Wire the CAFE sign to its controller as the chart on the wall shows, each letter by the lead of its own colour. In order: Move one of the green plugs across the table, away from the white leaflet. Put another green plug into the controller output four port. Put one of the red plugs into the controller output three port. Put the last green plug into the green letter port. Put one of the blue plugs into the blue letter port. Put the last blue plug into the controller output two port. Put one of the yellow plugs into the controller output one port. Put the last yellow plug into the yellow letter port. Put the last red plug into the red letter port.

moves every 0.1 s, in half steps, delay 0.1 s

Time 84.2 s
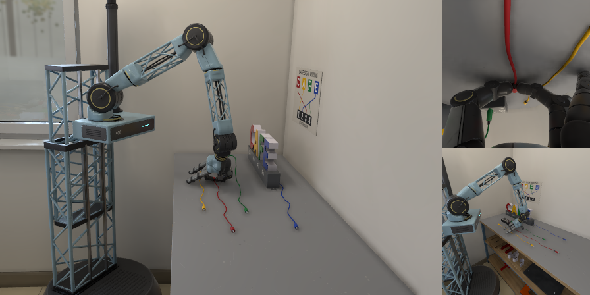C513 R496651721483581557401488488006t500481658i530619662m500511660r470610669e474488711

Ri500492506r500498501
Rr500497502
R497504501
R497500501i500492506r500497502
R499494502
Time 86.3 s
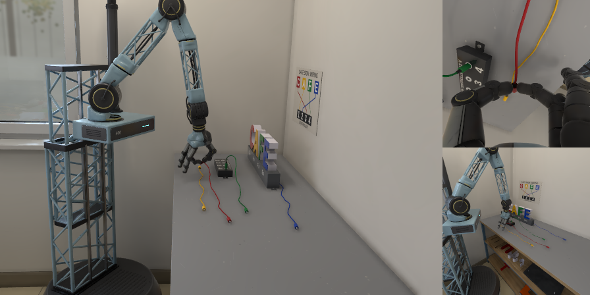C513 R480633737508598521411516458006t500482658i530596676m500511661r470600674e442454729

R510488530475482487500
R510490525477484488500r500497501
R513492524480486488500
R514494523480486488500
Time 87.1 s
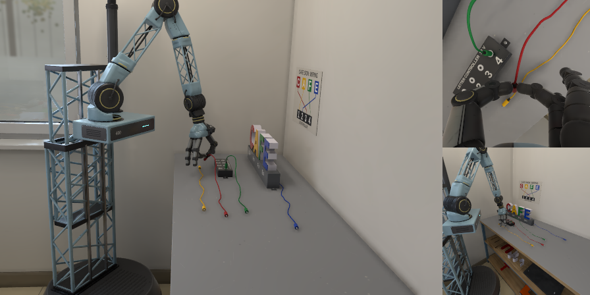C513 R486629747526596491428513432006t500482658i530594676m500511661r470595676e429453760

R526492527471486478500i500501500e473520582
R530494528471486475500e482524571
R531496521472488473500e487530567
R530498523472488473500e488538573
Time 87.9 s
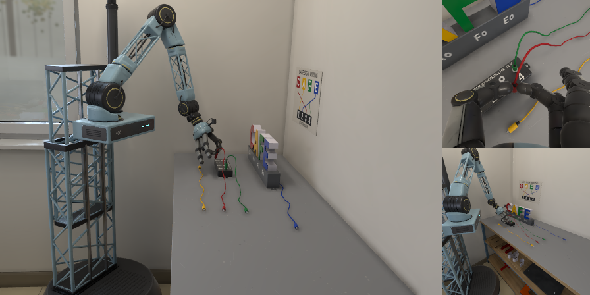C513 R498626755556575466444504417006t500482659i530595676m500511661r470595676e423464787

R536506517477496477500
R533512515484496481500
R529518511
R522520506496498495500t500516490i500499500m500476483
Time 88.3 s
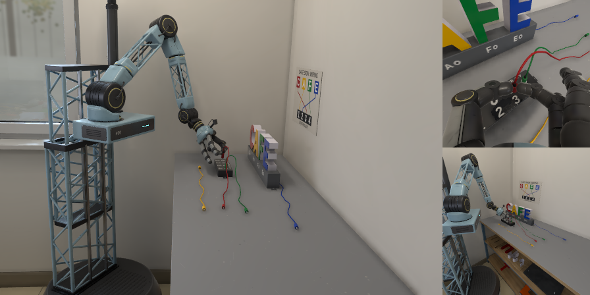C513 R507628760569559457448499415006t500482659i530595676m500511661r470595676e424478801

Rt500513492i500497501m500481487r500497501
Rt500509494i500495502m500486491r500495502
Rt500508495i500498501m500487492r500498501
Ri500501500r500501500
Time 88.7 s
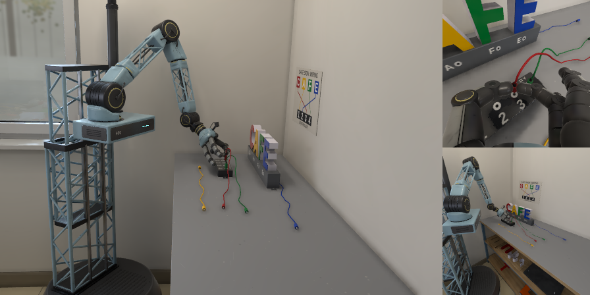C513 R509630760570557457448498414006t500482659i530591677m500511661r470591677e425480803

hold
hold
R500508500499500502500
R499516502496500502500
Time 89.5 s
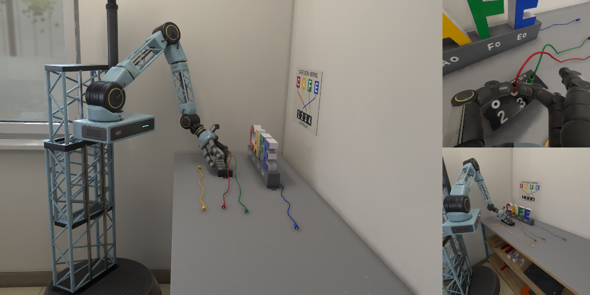C513 R509634760568558455448495415006t500482659i530594676m500511661r470594676e427484806

R499506502
R500508500
R498508499
R498510499t500509494m500486491
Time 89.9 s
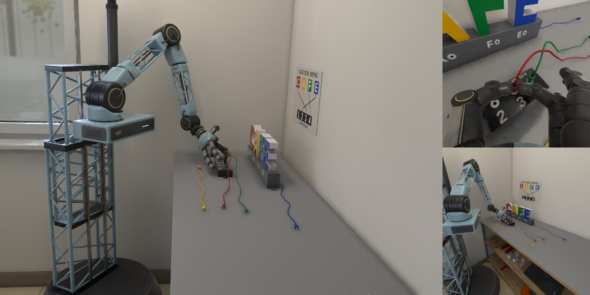C513 R509635760568558455448495415006t500482658i530594676m500511661r470594676e427486806

R498510499t500511493m500484489
R501512498t500513493m500481488
R501514498t500514492m500479486
R501516498t500515490m500477484
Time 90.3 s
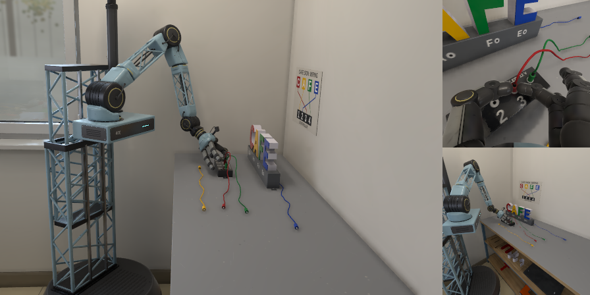C513 R509636760568558455448495415006t500482658i530594676m500511661r470594676e428487807

R500516500t500517489m500474482
R500514500
R498512499
R500514500t500517490
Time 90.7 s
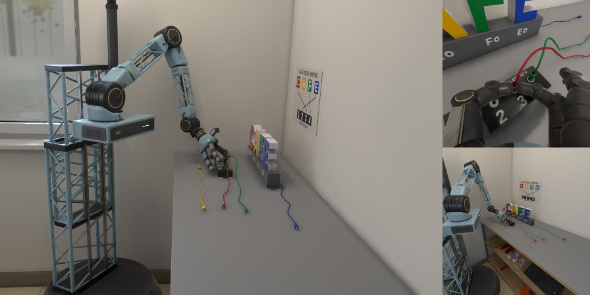C513 R509637760568558455448495415006t500482658i530594676m500511661r470594676e428488807

hold
hold
hold
hold
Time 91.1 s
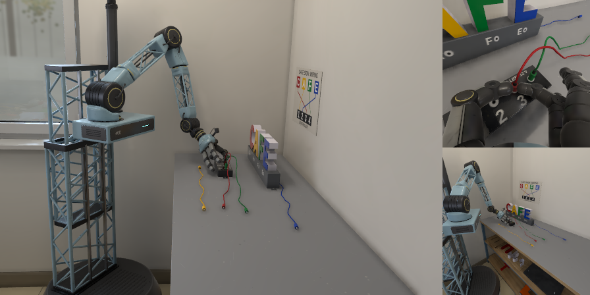C513 R509638760568558455448495415006t500482658i530594676m500511661r470594676e429488807

hold
R501502498
R501498498t500513493m500480487
R501496498t500504498m500492496
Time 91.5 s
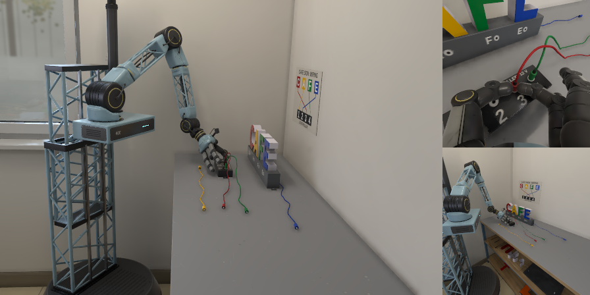C513 R508638760568558455448495415006t500482658i530594676m500511661r470594676e429488807

Rt500499500m500500499
Rm500501500
Rt500499500
Rt500498500m500502500
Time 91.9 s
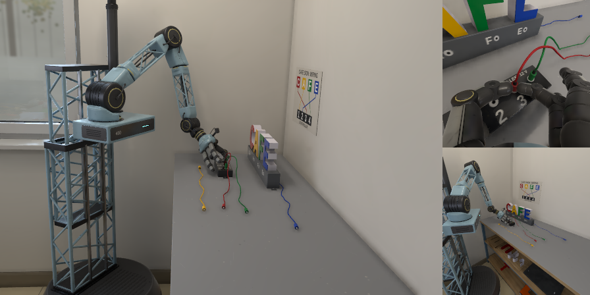C513 R509638760568558455448495415007t500481658i530594676m500511661r470594676e428488807

Rt500496500i500502499m500504500r500502499
Rt500494500i500511494m500510500r500511495
Rt500493500i500520489m500510500r500517491
Rt500496499i500518490m500507499r500521488
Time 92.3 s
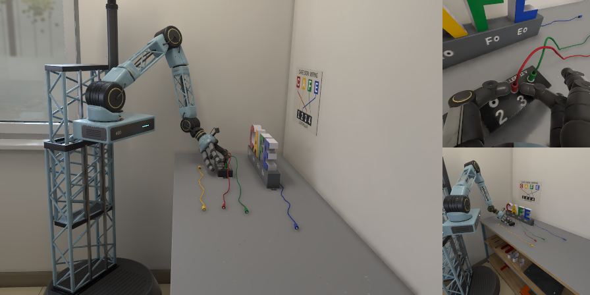C513 R509638760568558455448495415020t500476658i530604671m500520661r470604672e428488807

Ri500514491r500518488
Rt500501500i500512491r500512490
Rr500506494
Ri500506495r500505496
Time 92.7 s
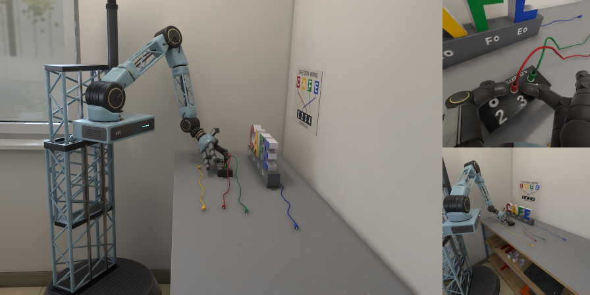C513 R509638760568558455448494415024t500475658i530622660m500522660r470619662e428488807

Ri500503497r500503497
hold
Rr500505496
R498498499t500499500m500501500r500503497
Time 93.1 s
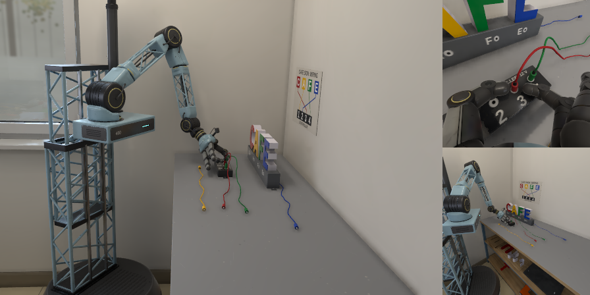C513 R509638760568558455448494415024t500475658i530624657m500522660r470618662e428488807

R493486500
R487472499r500505496
R487456487
R491444469e478450470
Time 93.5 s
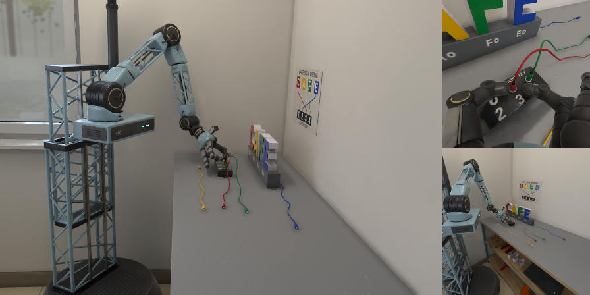C513 R507633760568558455448494414025t500475658i530624657m500523660r470620661e426482804

R499440443r500505496
R505440426
R515446411r500502498
R518454405501502498500
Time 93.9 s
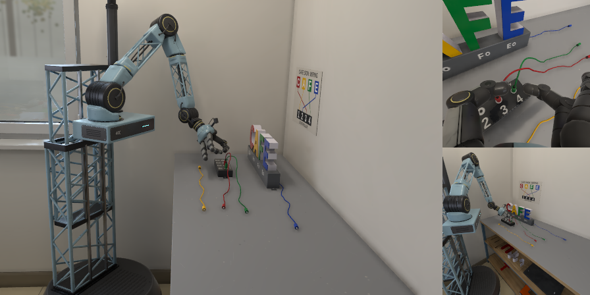C513 R508621746568558455448495414026t500474658i530624657m500523660r470625657e426471793

R518462401500506496500e526472446
R519468399501510494500e529482452
R522476399504518490500e534494460
R523482397504526486500
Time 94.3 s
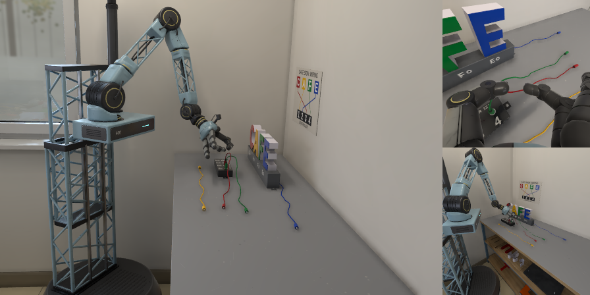C513 R512614725567556451442498418026t500474658i530624657m500523660r470625657e432466782

R524488400504532486500
R523492401504534486500
R522496403504536486500
R521502405503536488500e542532493
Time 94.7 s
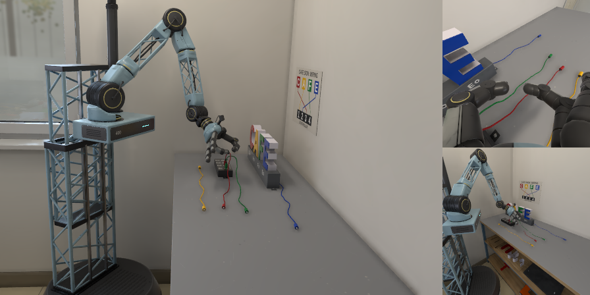C513 R516612704559552438425507434026t500474658i530624657m500523660r470625657e441470777

R523504409504538490500e543536496
R523508409504538493500e545536492
R523512404503538495500
R523518404503536499500
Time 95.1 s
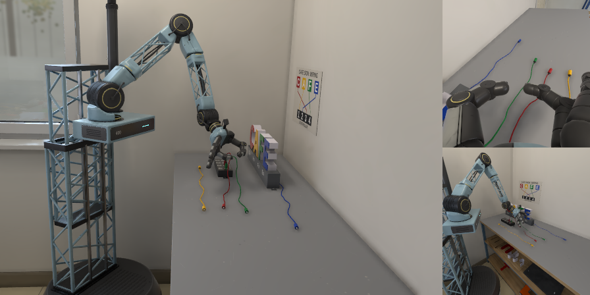C513 R520614684544551426411514457026t500474658i530624657m500523660r470625657e450477775

R524520402505536503500
R523526401506536506500
R521528408508530510500e558528428
R519530418510524511500e552520419
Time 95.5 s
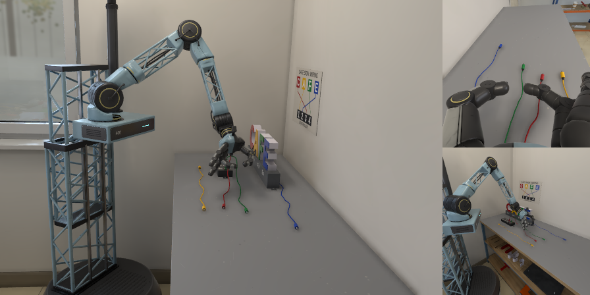C513 R524618666525554419403512478026t500474658i530624657m500523660r470625657e460483767

R518532420512522514500e550520411
R518542413515520518500e551528405
R521548416517516522500e547530395
R516546428517510522500e538524387
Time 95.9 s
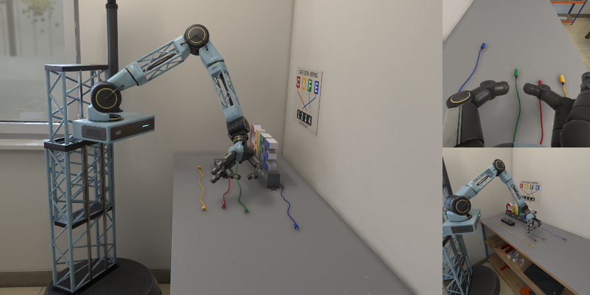C513 R528628647503563423400500496026t500474658i530624657m500523660r470625657e473490744

R513542440518506520500e528516386
R509544447516504517500
R508546456512502512500
R504542467
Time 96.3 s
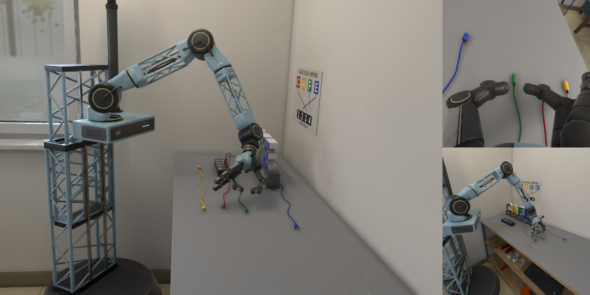C513 R530637636492571430401487499026t500474658i530624657m500523660r470625657e479495724

R501532479
R498518492
R499506497
hold
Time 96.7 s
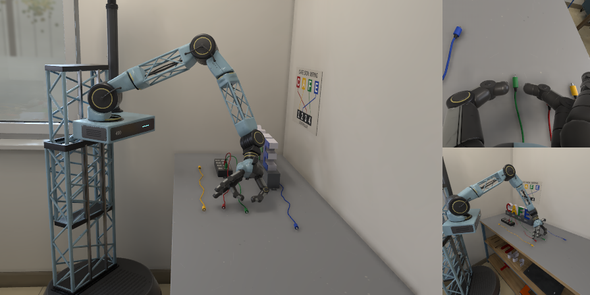C513 R530642633492571430401487499026t500474658i530624657m500523660r470625657e481499721

hold
R497512501502500501500
R496526500502498501500
R493536496
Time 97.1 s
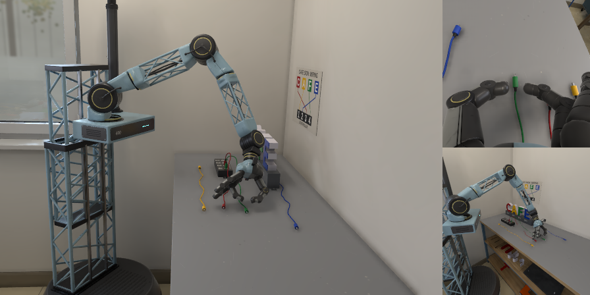C513 R530644633492572431401487498026t500474658i530624657m500523660r470625657e481500721

R493534496
R496528495
R496520495
R498512496
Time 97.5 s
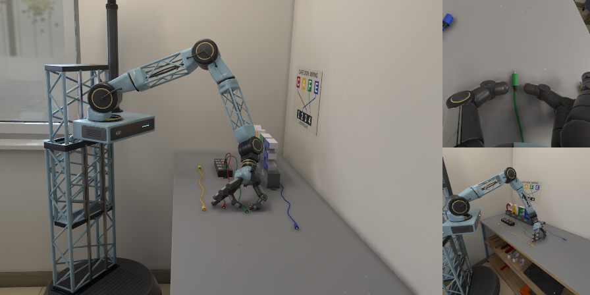C513 R529650632492572431401487498025t500475658i530624657m500523660r470625657e483505721

R498506499
hold
R497506501
R497506501
hold
Rt500501501m500498500
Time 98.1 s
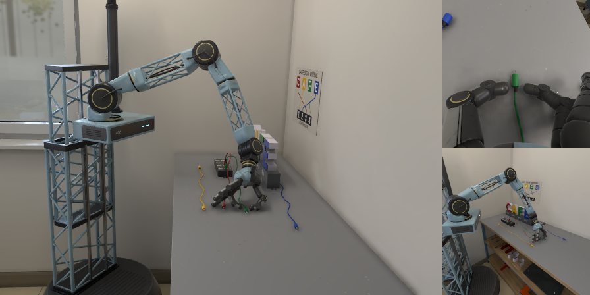C513 R529650632493572431401487498025t500475657i530624657m500523660r470625657e483505721

R497504501t500504501m500495500
hold
Rm500495500
Rt500503500m500495500
Rt500503500m500495500
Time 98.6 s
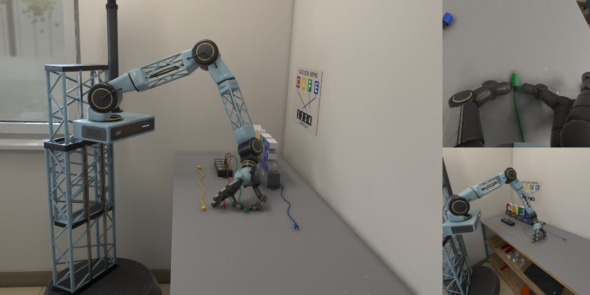C513 R529650632493572431401487498017t500478658i530624657m500518660r470625657e483505721

Rt500503500m500495500
Rt500504500m500495500
Rm500495500
R498502499t500504501m500495500
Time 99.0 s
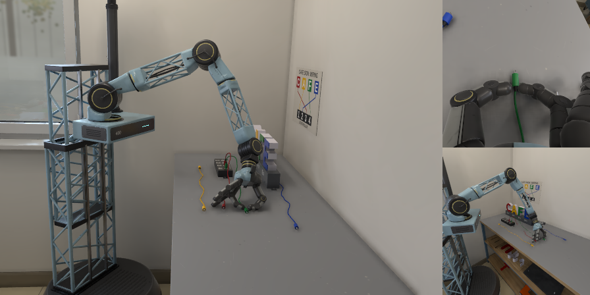C513 R529650632492572431401487497009t500481657i530624657m500513660r470625657e483505721

Rt500501500m500498499
Rt500506496i500496504m500488492r500495504
Rt500512492i500493506m500479485r500493506
Rt500515491i500493506m500475482r500493506
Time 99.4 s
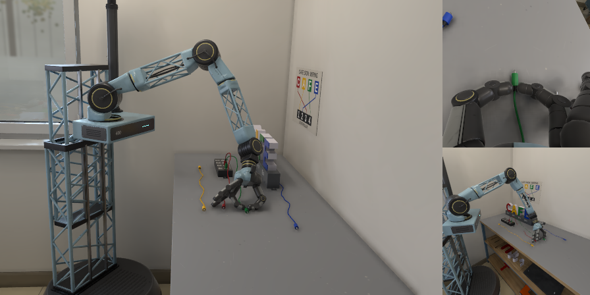C513 R529650632492572431401487497006t500482658i530624657m500511661r470624658e483505721

Ri500492506r500492506
Rt500517490i500492506m500474482r500492506
Ri500492506r500492506
Ri500492505r500492506
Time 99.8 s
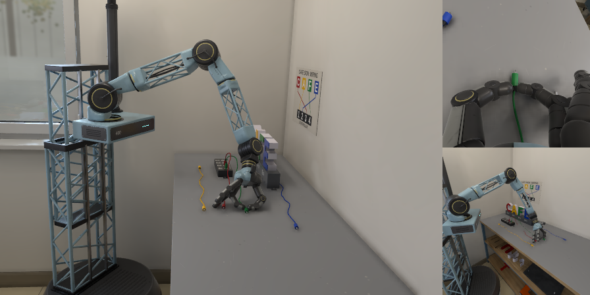C513 R529650632492572431401486498006t500482658i530613666m500511660r470618662e483505720

R498498499i500492505
R498492499i500492505r500492506e499496509
R501486498i500492505r500492506e496492510
R502480501i500493504r500492505
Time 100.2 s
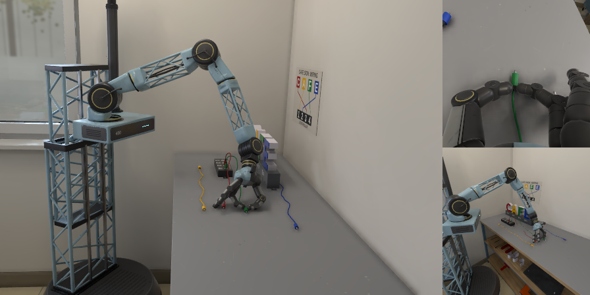C513 R528650632491572431401486498006t500482659i530605671m500511660r470614665e483504720

R500474507t500517489m500476483r500492505
R500466516500496500500t500514492i500497501m500480488r500492505
R500462535499492502500t500510494i500496502m500486492r500492505
R501458552499484502500t500509494m500488493
